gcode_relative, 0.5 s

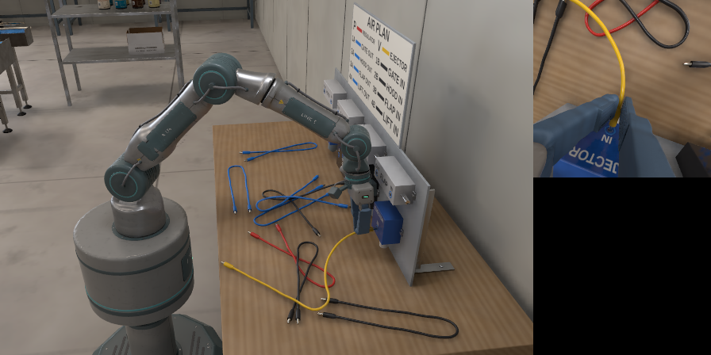R 669 -159 884, 11 -12 -99, -11 98 -14, 8. Base. Camera 414 -1222 1663, 0 87 -50, 100 -1 -1

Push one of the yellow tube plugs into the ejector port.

G91 G1 X6.4 Y1.1 Z2.1 A0.0 B0.0 C0.0 S4.9
